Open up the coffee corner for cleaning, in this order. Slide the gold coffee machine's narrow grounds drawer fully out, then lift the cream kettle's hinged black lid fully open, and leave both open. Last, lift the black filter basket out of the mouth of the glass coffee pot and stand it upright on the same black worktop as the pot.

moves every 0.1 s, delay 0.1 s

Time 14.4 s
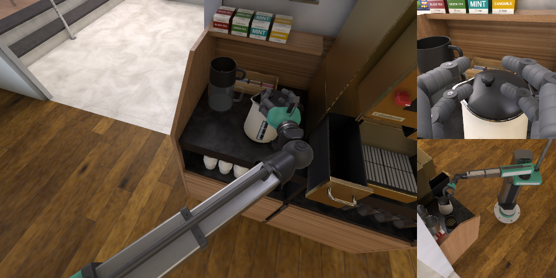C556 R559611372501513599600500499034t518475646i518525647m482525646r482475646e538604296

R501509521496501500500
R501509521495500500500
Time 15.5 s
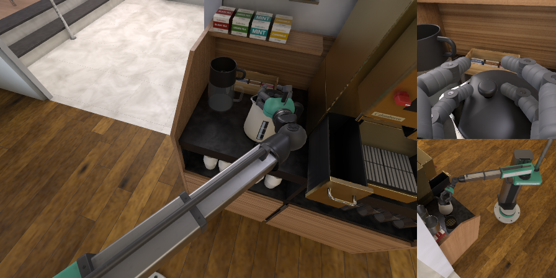C556 R559618383502523597600500498031t518477646i518524647m482524646r482476646e539604308

Rt500504500i500495500m500495500r500504500
Rt500504500i500495500m500495500r500504500
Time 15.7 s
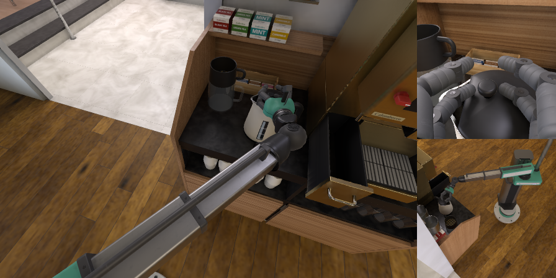C556 R559618383502523597600500498025t518479646i518520647m482522647r482479646e539604308

Rt500504500i500495500m500495500r500504500
Rt500504500i500495500m500494500r500504500
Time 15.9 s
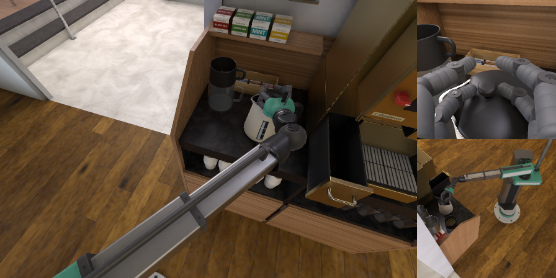C556 R559618383502523597600500498020t518482646i518518647m482521647r482481646e539604308

Rt500504500i500495500m500494499r500504500
Rt500504500i500495500m500493499r500504500
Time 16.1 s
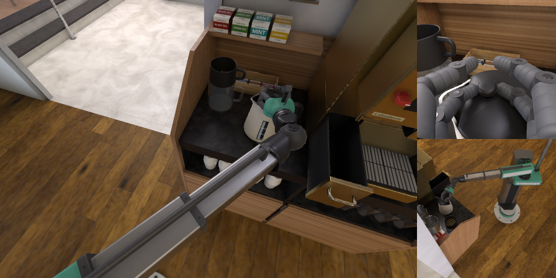C556 R559618383502523597600500498015t518484646i518515647m482519647r482483646e539604308

Rt500504500i500495500m500493499r500504500
Rt500504500i500495500r500504500
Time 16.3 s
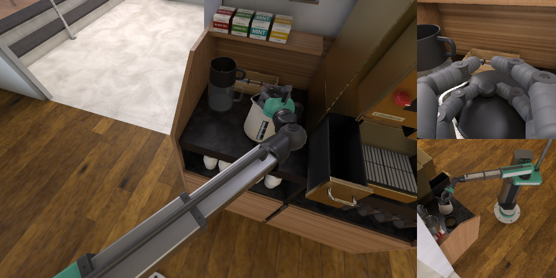C556 R559618383502523597600500498009t518487646i518512647m482517647r482485646e539604308

Rt500504500i500495500m500494499r500499500
Rt500504500i500495500m500498499r500499500
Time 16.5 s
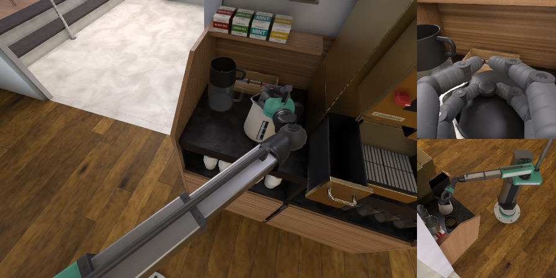C556 R559618383502523597600500498004t518489646i518509647m482516647r482485647e539604308

Rt500504500i500495500
Rt500504500
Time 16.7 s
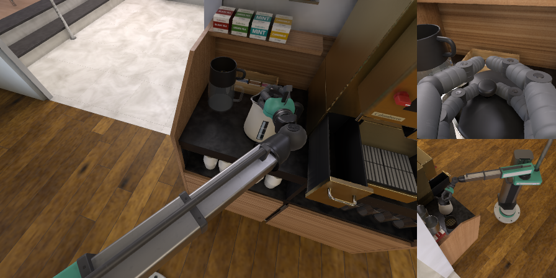C556 R560618383502523597600500498000t518491646i518507647m482516647r482484647e539604308

Rt500501500i500497499m500495499r500503499
Rt500504498i500492496m500490497r500508497
R500499500500500502500t500502498i500495497m500492498r500506498
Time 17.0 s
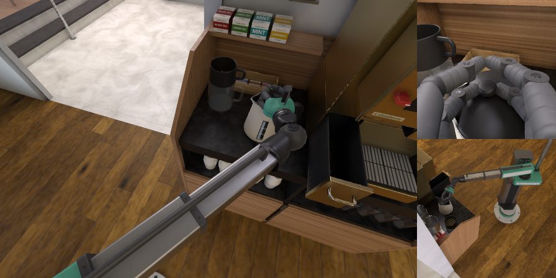C556 R559618383502523597600500498000t518492647i518506647m482516647r482485647e539604308

R501497500501500505500t500503498i500494497m500492497r500506498
R503494499503501510500
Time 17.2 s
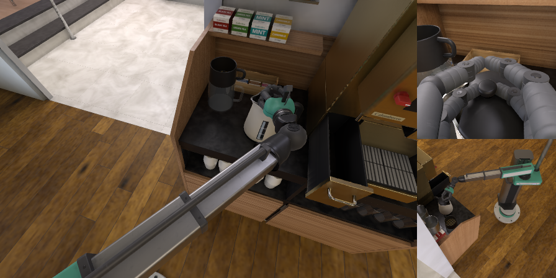C556 R560617384501522597600502498000t518492646i518505646m482515647r482486646e539604308

R505491498504501514500i500495498
R507491498505501516500m500493498
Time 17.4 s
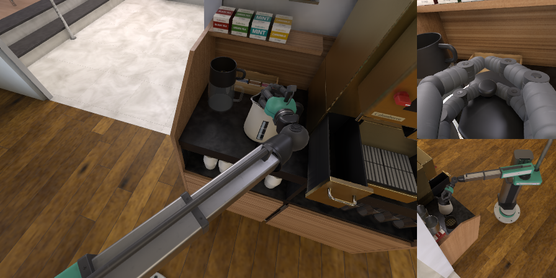C556 R560616383500520598599511497000t518492646i518505646m482515647r482487646e540604308

R508490498505501518500
R509490498505501519500
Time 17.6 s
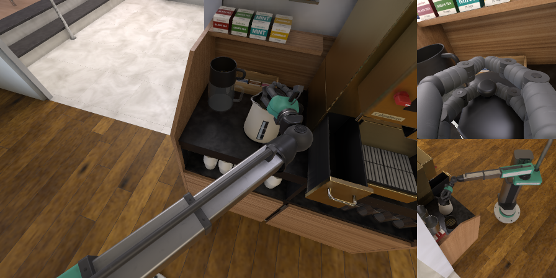C556 R562614383499516599597524497000t518492646i518505646m482514647r482486646e542604308

R509491498504500518500
R510492498504500518500
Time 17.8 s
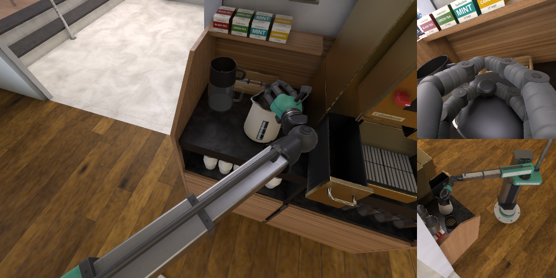C556 R564611383497513599593537498000t518492646i518505646m482514647r482486646e545604307

R511492498503500519500
R511493498503499519500i500496498
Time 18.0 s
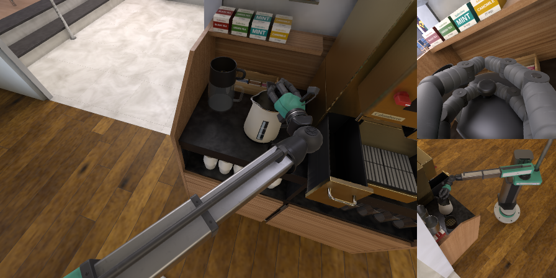C556 R566610383496510599587550499000t518492646i518505646m482514647r482486646e548604307

R511494498502499518500
R512495498502499518500
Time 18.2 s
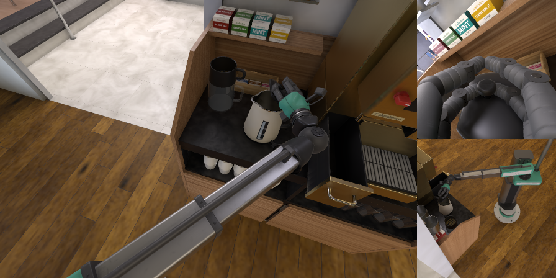C556 R569608382494507600578562501000t518492646i518505646m482514647r482486646e551604307

R512495498501499519500
R513496498500499519500t500502499
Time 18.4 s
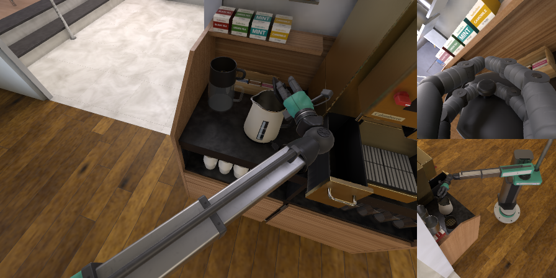C556 R571607382492505600569572502000t518492646i518505646m482514647r482486646e555604307

R513497498500498518500
R513498498499498518500
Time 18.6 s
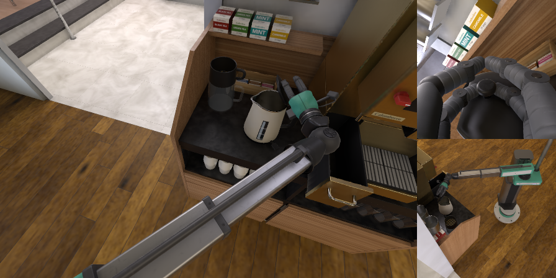C556 R574606382490504599558582502000t518492646i518505646m482514647r482486646e558604307

R513499498499499519500
R513500498498499519500
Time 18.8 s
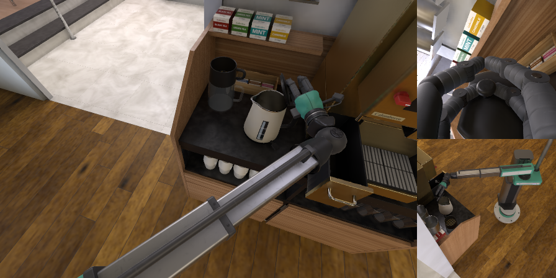C556 R577606382489503599546589502000t518492646i518505646m482514647r482486646e562604307

R512501498497498518500
R512502498497498517500
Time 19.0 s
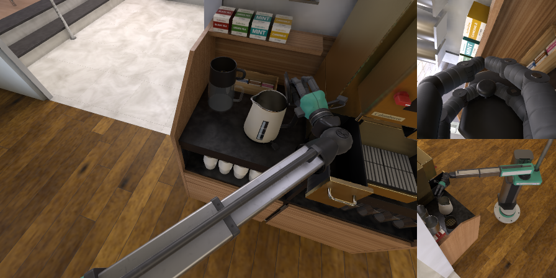C556 R580606382487504599532595501000t518492646i518505646m482514647r482486646e566604307

R511502498497499515500
R507502498497499511500
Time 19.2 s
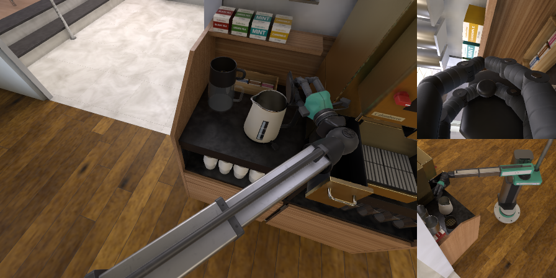C556 R583606381486504599520598499000t518492646i518505646m482514647r482486646e570604307

R504502499498499507500
hold
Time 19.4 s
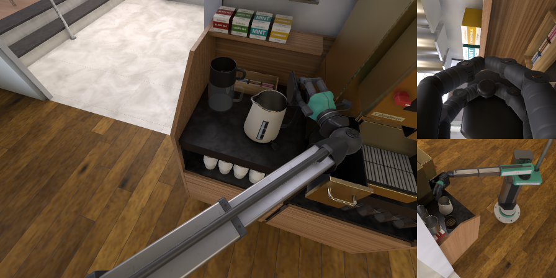C556 R584607381485505599513599497000t518492646i518505646m482514647r482486646e572604307

R500501499499500501500
hold
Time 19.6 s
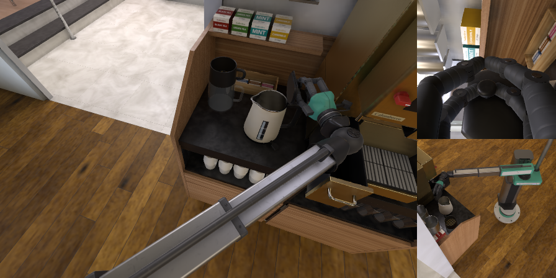C556 R584607381484505599511599497000t518492646i518505646m482514647r482486646e573604307

hold
R500500498t500501499i500497499m500494498r500505499
R501500498t500486505i500513505m500509503r500490504
R501500497t500457507i500546507m500538505r500462506
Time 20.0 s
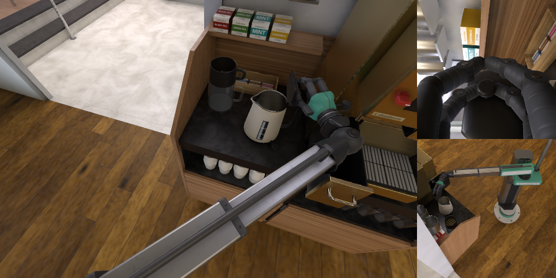C556 R584607381484505599511599497000t518492646i518505646m482514647r482486646e573604307

R501501497t500442502i500566501m500553501r500443500
R501500499t500448495i500558495m500551496r500450496
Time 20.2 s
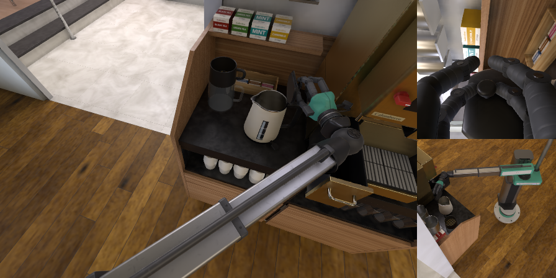C556 R585607381484505599511599497024t518477651i518517651m482523650r482476650e573604307

R501500499t500470493
R501500498i500513495
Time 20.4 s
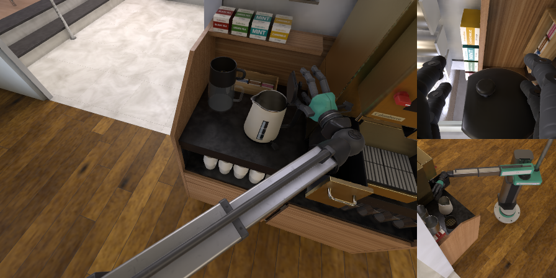C556 R585607380484505599511599497108t518438651i518561651m482559651r482438650e573604307

R501500498
R501500495
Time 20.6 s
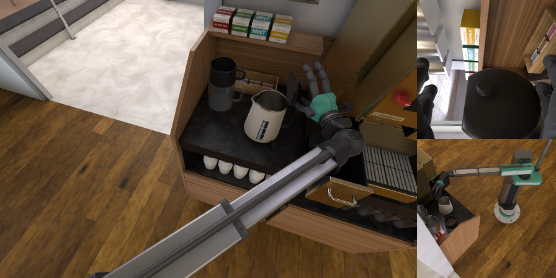C556 R585607380484505599511599497126t518426647i518573647m482572647r482427647e573604306

R501500490500501499500m500501500
R502501476500505498500t500501500
